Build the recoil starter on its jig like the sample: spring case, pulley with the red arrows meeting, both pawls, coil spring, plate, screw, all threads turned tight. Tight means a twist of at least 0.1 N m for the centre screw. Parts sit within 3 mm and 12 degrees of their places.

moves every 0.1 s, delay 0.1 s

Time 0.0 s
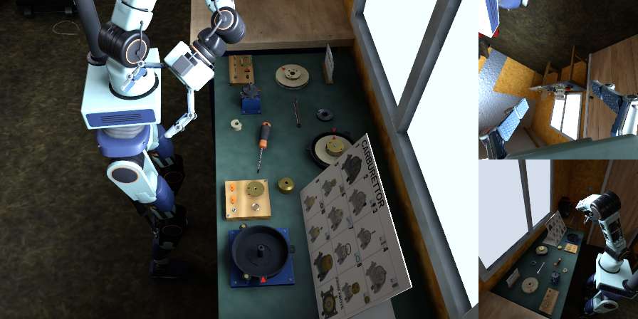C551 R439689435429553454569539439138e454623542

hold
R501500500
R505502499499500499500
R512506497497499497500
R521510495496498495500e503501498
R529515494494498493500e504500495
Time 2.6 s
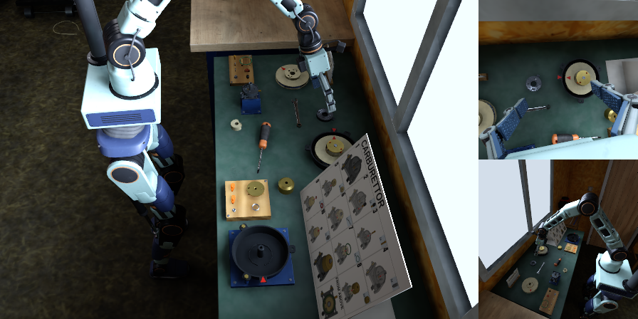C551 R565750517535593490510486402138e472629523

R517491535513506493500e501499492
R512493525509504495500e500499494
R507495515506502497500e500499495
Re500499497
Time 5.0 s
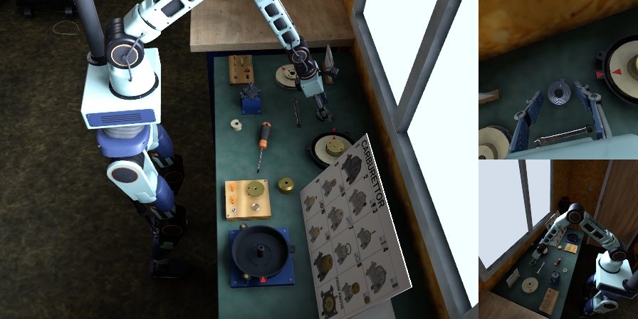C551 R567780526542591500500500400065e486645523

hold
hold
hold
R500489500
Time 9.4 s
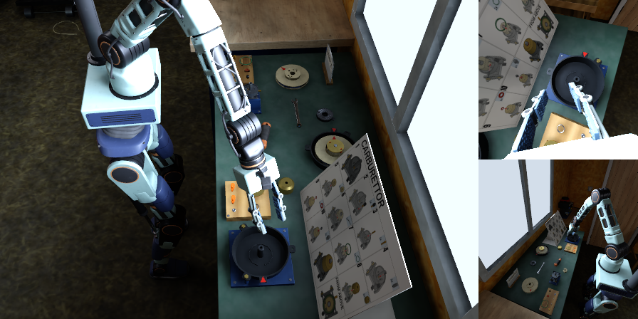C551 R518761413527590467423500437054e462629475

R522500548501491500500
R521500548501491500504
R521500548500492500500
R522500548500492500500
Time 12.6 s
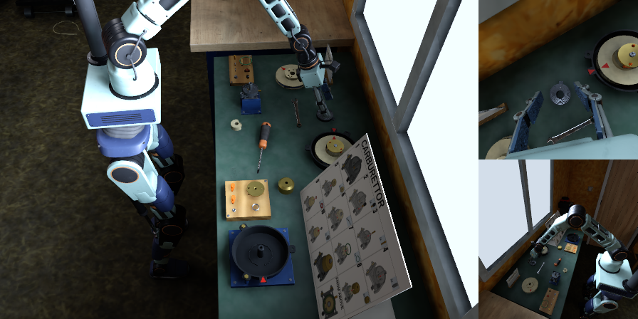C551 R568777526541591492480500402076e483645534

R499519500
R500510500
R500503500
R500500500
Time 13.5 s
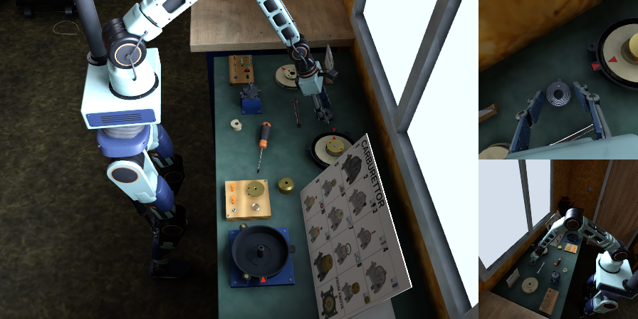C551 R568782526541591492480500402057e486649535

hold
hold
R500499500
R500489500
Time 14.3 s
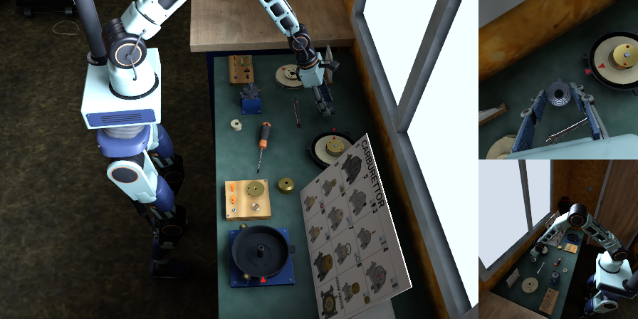C551 R566768523541591491478501403057e479639533

R483472462500508500500
R480486455500510501500
R479495452499511501500
R479500451499511500500
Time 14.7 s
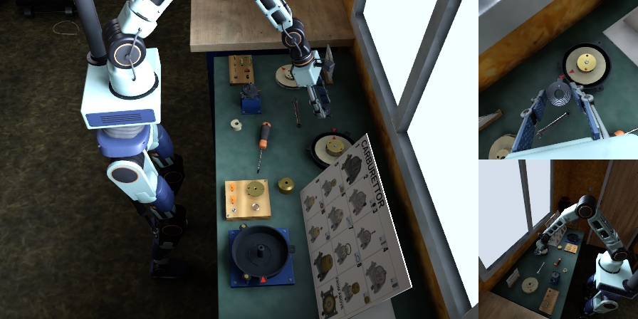C551 R558760505539591485464500407057e473631526

R478501451500511500500
R478500451500511500500
R478500451499511501500
R478500452499511501500
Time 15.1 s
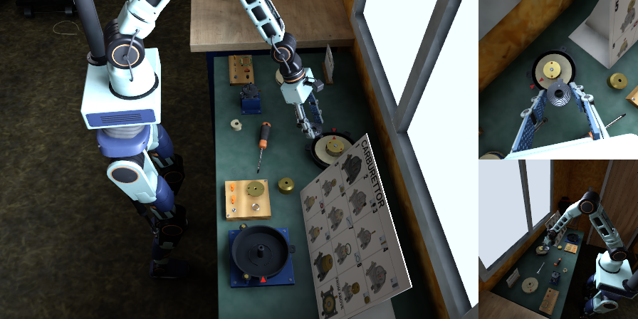C551 R549760483536591479449500414057e471628519

R478500451500512500500
R478500451500512500500
R478499451500511500500
R479500452499511500500
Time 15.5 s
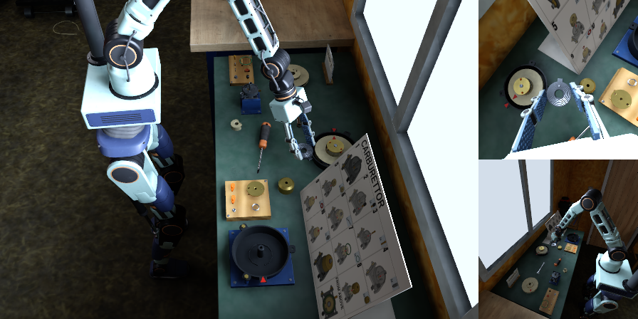C551 R539760462532591473435500424057e471627509

R479500451499511500500
R478500451500511500500
R478499452500511500500
R478499452500511500500
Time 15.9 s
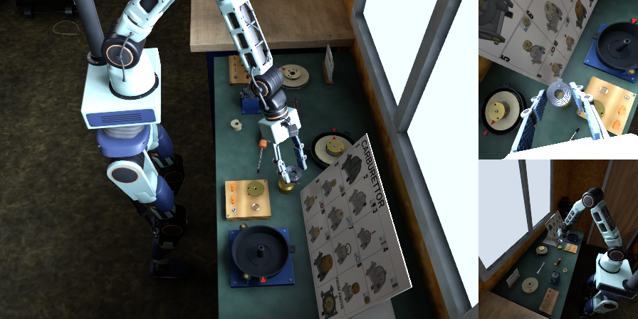C551 R529760438527591468422500437057e470627499

R478500451499511500500
R478500450499511500500
R478500451500511500500
R477500451500511501500
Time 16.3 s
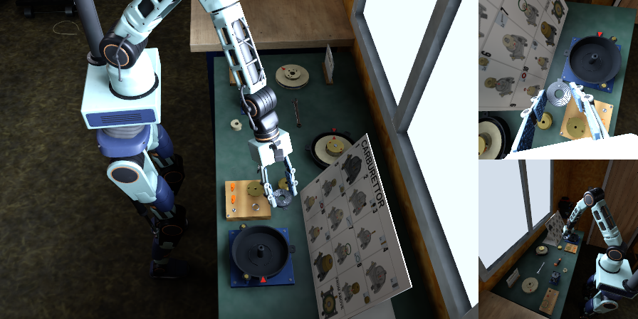C551 R520760419522591464414500449057e470629489

R478500451500511500500
R479501452499511500500
R479502452499511500500
R483507462500508500500
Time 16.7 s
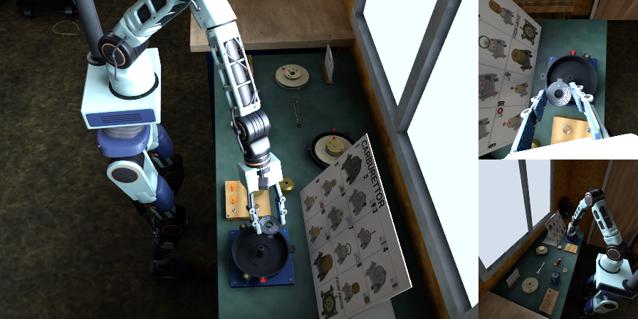C551 R511760398515591461407500464057e470633478

R488512474500505500500
R494510488499503500500
R498504497
hold
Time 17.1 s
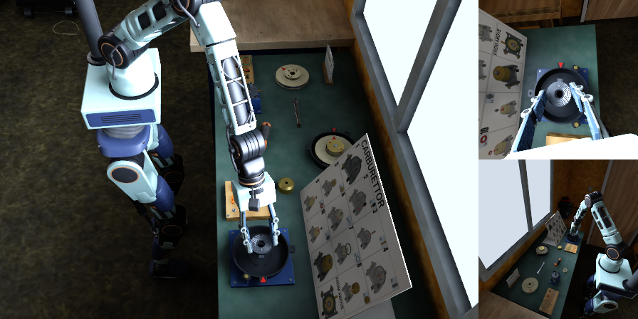C551 R508764391513591460405500469057e471637473

hold
R501506500500499500500
R502512500
R501516500
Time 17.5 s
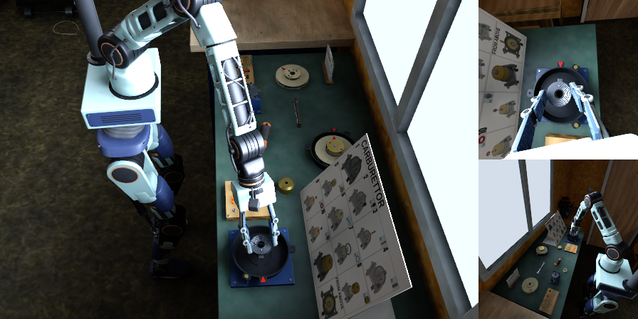C551 R508767391513591460405500468057e472638472

R500516500
R500519500500500499500
R500521500
R500517500
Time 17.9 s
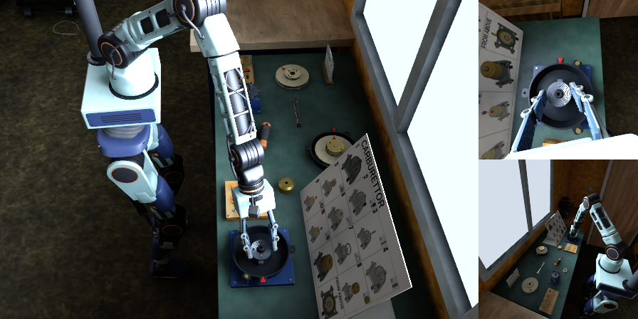C551 R508775391514591460405500468057e474643468

R500511500
R500505500
R500503500
hold
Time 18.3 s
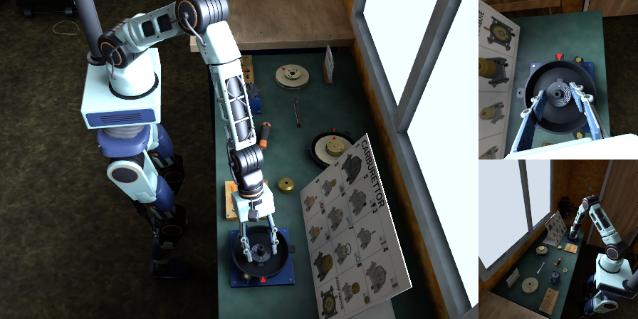C551 R508778391514591460405500468057e474644467

hold
R500502499501500500511
hold
hold
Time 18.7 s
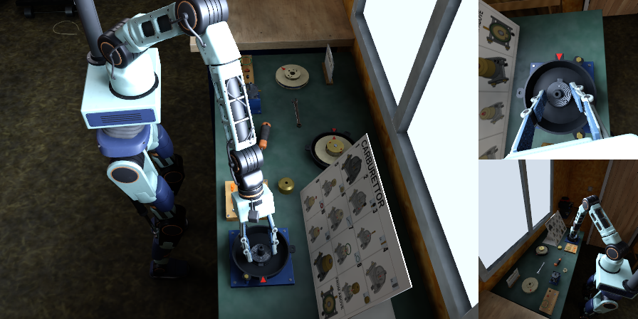C551 R508778391514591461405500468068e474644467

R499501500
R500498500
R500485500
R500470501500499500500
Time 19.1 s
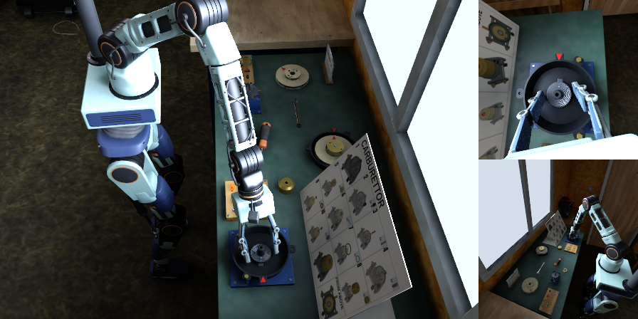C551 R508774391514591461405501468068e473643468

R501460508500496500500
R504461518500492500500
R508475533500485500500
R510491547500479500500
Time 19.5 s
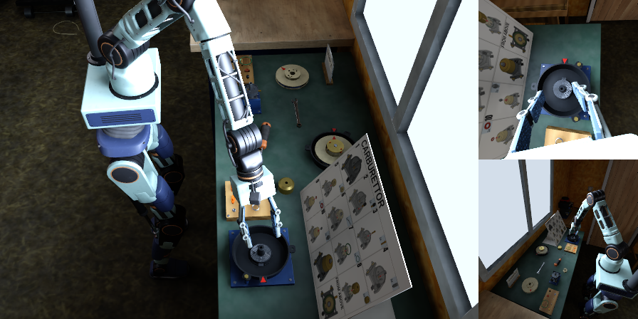C551 R510761399519591463410501456068e465631474

R511499553500476501500
R512500555500475500500
R511500554500475500500
R511500554500474500503
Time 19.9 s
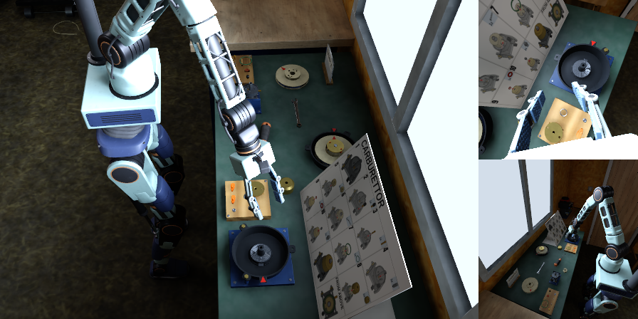C551 R515760425532591473436500424068e456624476

R512500555501474500500
R511500554501475500500
R511501554501475500500
R511501554501475500500
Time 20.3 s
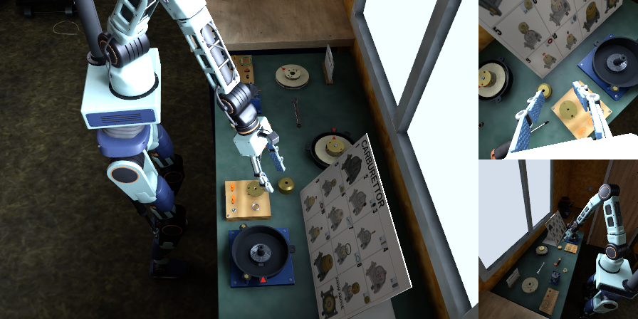C551 R519760446539591485464500407071e450621475

R511500554501475500500
R511500555501475500500
R510501556501475500503
R511501555500475500500
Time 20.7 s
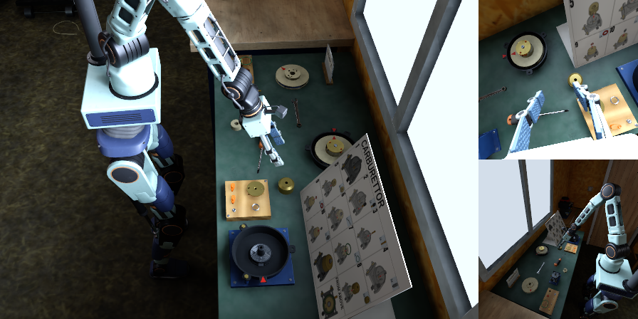C551 R524760473542591502506500400074e449621474

R511500554500475500500
R510500555501475500500
R510500554501475500500
R511500554501475500500
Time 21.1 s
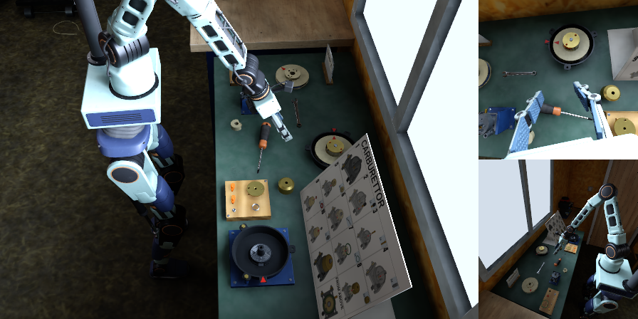C551 R528760493539591515537500407074e453623474

R511500555501475500500
R510501555500475500500
R510500554500475500500
R510500555501475500500
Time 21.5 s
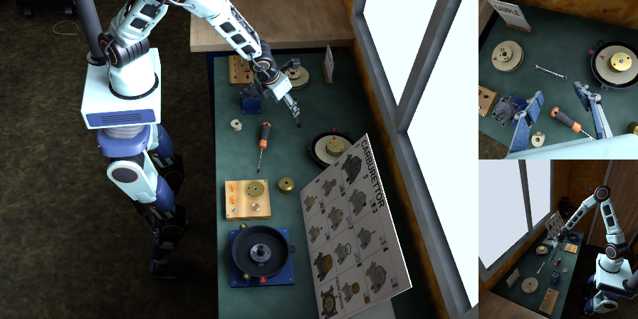C551 R533760520528591530572500431074e461628474

R510500554501475500500
R510500554500475500503
R510500554500476500500
R509500554501475500500
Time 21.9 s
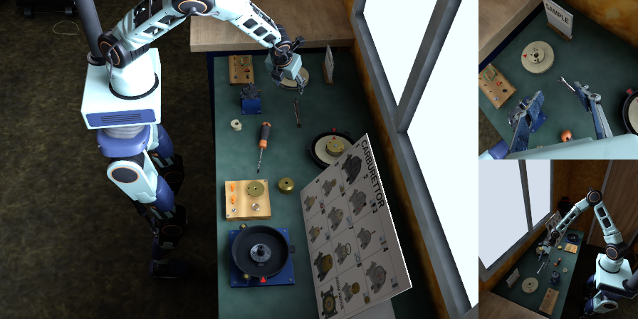C551 R537761544515591538593501463077e473637476

R510499554501475499500
R510500553500476499500
R509503554500476500500
R509507551501478500500
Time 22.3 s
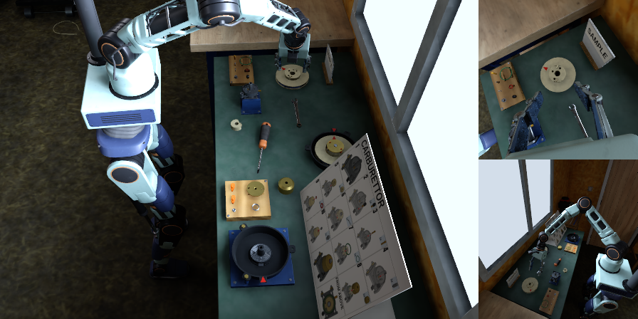C551 R540761564501591541600501495077e487650483

R508514537501485499500
R504518523500492499500
R502513510500497499500
R501504503
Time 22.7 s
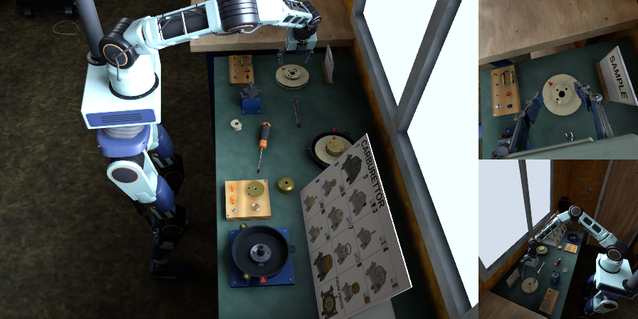C551 R543767576495591541599501511077e494660491

hold
hold
R501508498
R501516496500499500500
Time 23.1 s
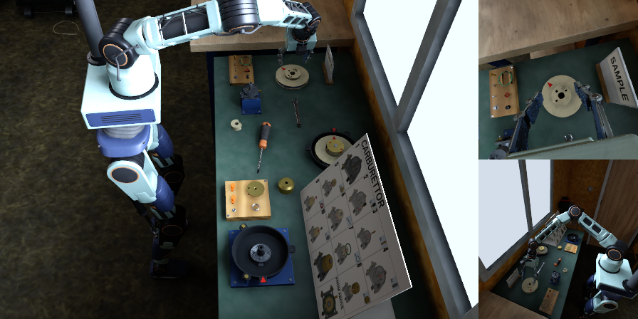C551 R543768575496591541599500511077e494660491

R501521496
R501521496500499500500
R501518498
R501513499
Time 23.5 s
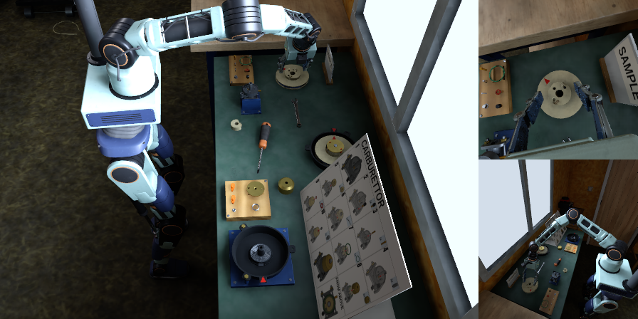C551 R543777574495591541599500512077e497666491

R500507500
hold
hold
hold
R500500499500500500471
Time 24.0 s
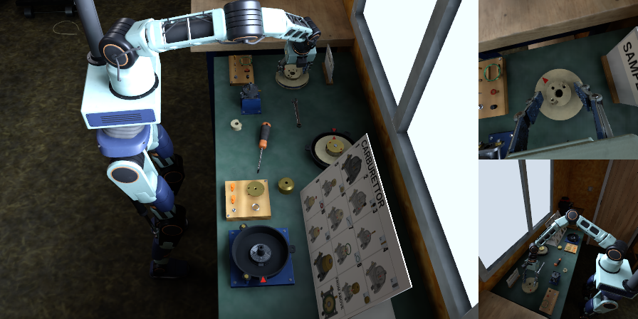C551 R543779574495591541599500512077e497667491

hold
R500500500
hold
hold
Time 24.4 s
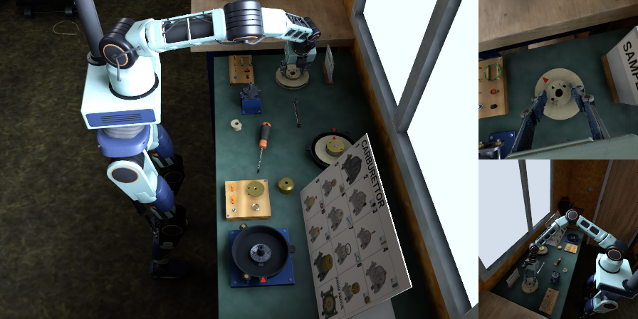C551 R543779574495591541599500512057e497667491

hold
R500492500
R500477500
R499462496500502500500e488478490
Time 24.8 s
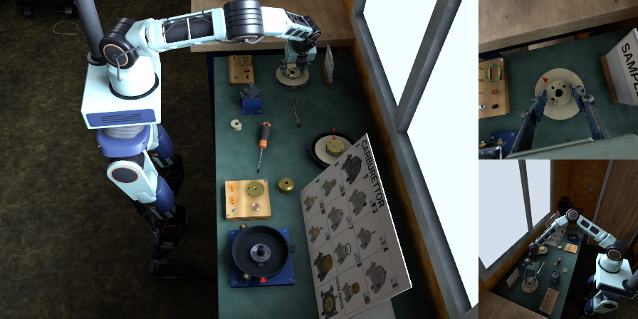C551 R543775574495591541599500512057e496664490

R498453490500506500500
R496453479501512500500
R493460467501520501500
R492473456500526501500
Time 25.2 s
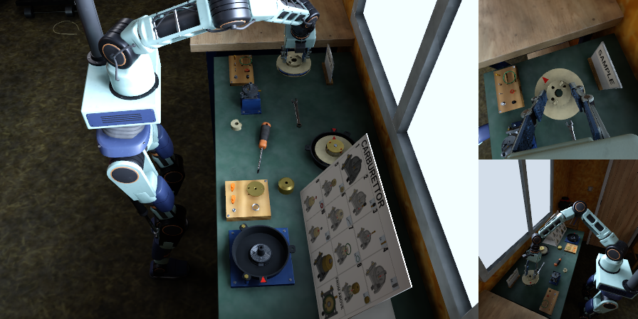C551 R541754563505591541599500488057e485648483

R491485449500530501500
R490494447500532501500
R490498445500533501500
R491500445500533501500
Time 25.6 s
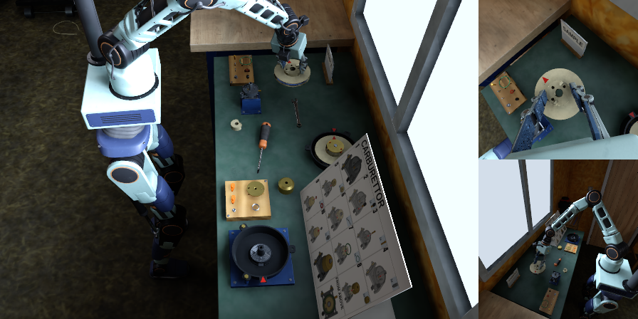C551 R537751539524591535582500442057e467630479

R491501445499533501500
R490500444499533501500
R490499445499533500500
R490500445499533500500
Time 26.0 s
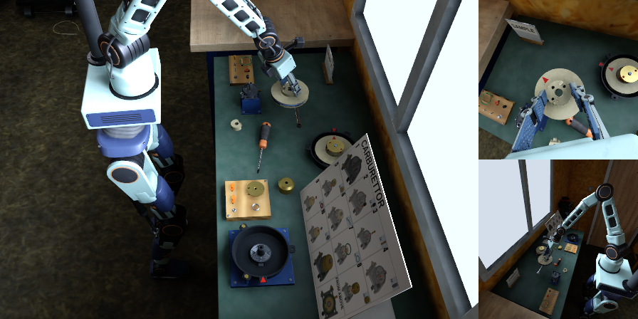C551 R533751518536591521549500413057e455620485

R490500445500533501500
R490500445500533501500
R490500445499533501500
R490499445499533500500
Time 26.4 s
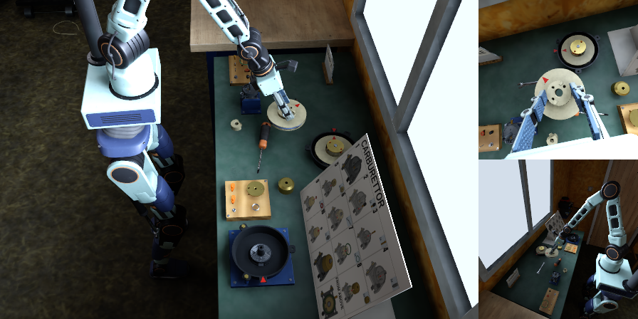C551 R529751494541591501501501400057e450615494

R490499445499533500500
R489500444499533501500
R490500444499534501500
R490500445499533501500
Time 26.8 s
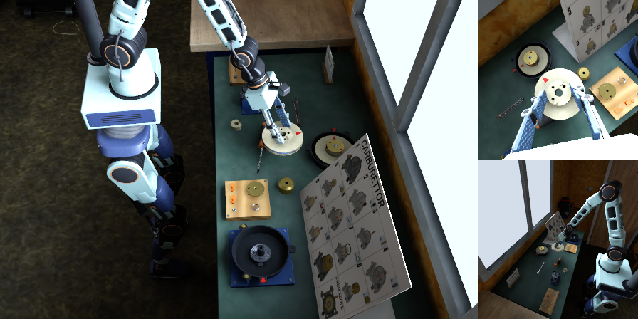C551 R524751467535591479447501415057e452615503

R489501444499533501500
R489501444499533500500
R490501445499533500500
R490501445499533501500
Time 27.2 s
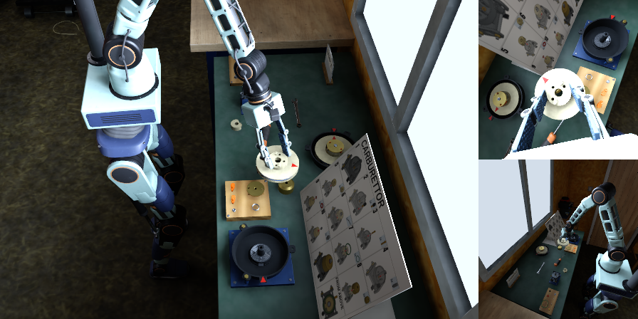C551 R519751446523591466416501446057e461620508

R489501445500533501500e531521499
R489500445500534501500e531524493
R488500444499533500500
R489501445499533500500
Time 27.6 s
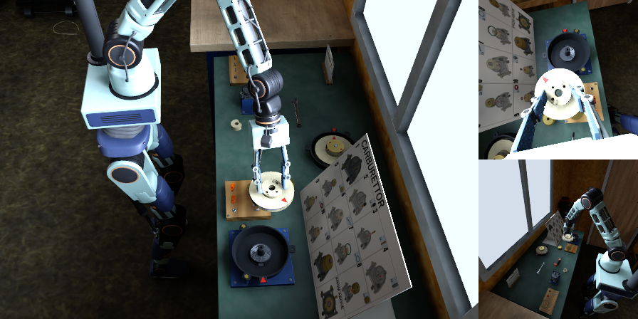C551 R514751419500591459400500500057e474630505

R489501446499533500500
R489504447499531500500
R489511449499529500500
R491518459499522500500
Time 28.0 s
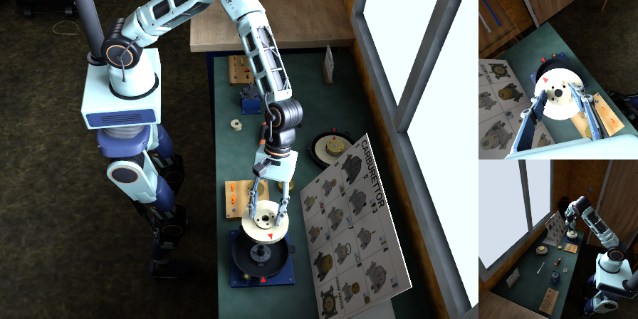C551 R510753399483591463409499541057e487647494

R495524473499512499500
R497520487499504499500
R499509496
hold
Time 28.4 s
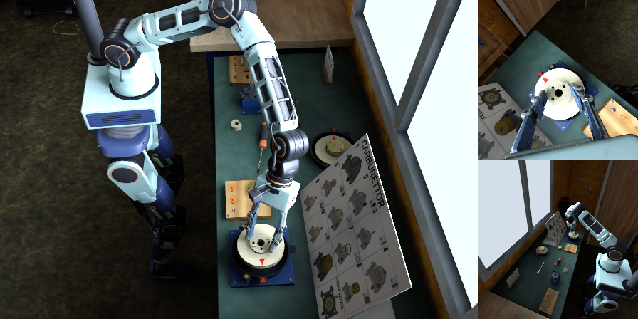C551 R508761391479591464414500551057e491655486

hold
hold
R500504501500499499500
R499508502500497499500
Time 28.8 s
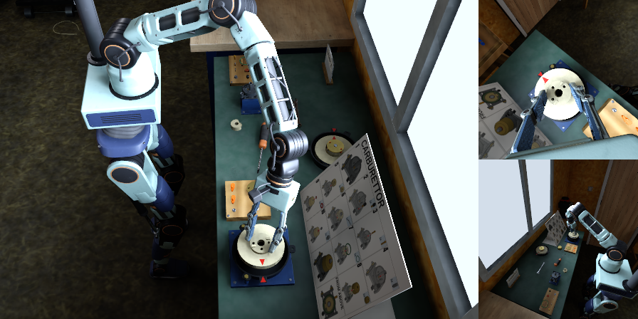C551 R509762392480591464414501550057e491655487

R499511502
R500512500
R500515500
R500515500
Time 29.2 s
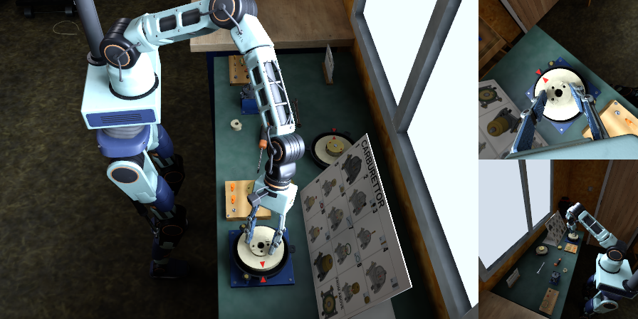C551 R509768392481591464413501548057e491657486

R499512500
R499509500
hold
hold
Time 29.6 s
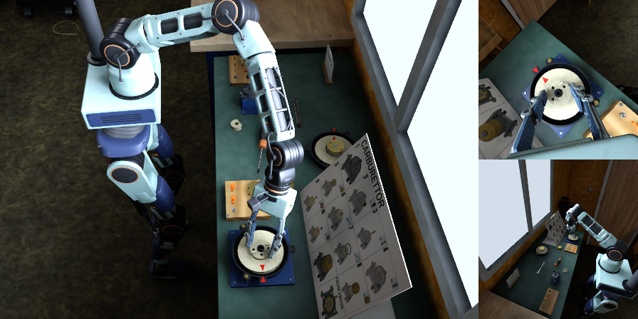C551 R509771392481591464412501548057e492659485

R499502499500500499511
hold
hold
hold
